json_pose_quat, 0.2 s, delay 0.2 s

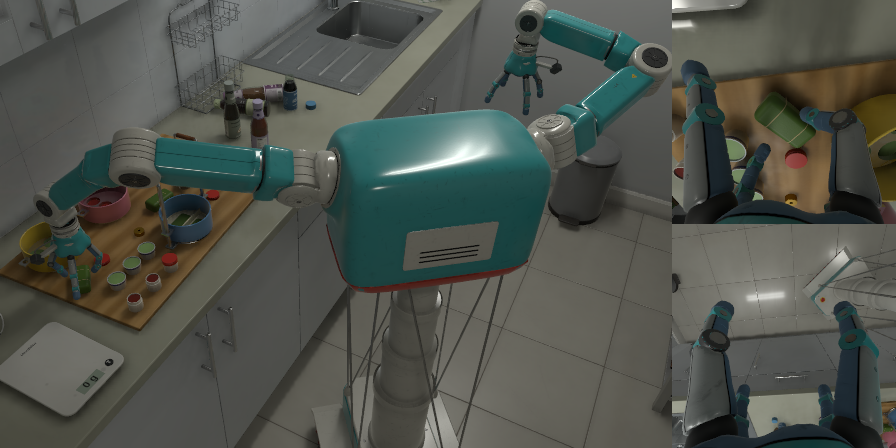R 361 -344 300, 0 0 -100, 0 100 0, 126, tips 0 -73 123, 72 0 123, 0 72 123, -72 0 123. L 165 783 59, 0 0 -100, -4 100 0, 50, tips 0 32 123, 92 0 112, 0 -32 123, -97 0 108. Base. Camera -1024 444 1167, 74 -17 -66, -21 -98 2
{"right": {"position": [0.361, -0.344, 0.300], "rotation": [0.001, 0.000, 1.000, -0.002], "gripper": 0.126, "thumb": [0.000, -0.073, 0.123], "index": [0.072, 0.000, 0.123], "middle": [0.000, 0.072, 0.123], "ring": [-0.072, 0.000, 0.123]}, "left": {"position": [0.165, 0.783, 0.059], "rotation": [0.002, 0.018, -1.000, -0.002], "gripper": 0.050, "thumb": [0.000, 0.032, 0.123], "index": [0.092, 0.000, 0.112], "middle": [0.000, -0.032, 0.123], "ring": [-0.097, 0.000, 0.108]}, "base": [0.000, 0.000, 0.000]}

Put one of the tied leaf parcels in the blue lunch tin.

{"left": {"position": [0.165, 0.783, 0.039], "rotation": [0.001, 0.019, -1.000, -0.003], "gripper": 0.041, "thumb": [0.000, 0.027, 0.123], "index": [0.096, 0.000, 0.108], "middle": [0.000, -0.028, 0.123], "ring": [-0.097, 0.000, 0.109]}}
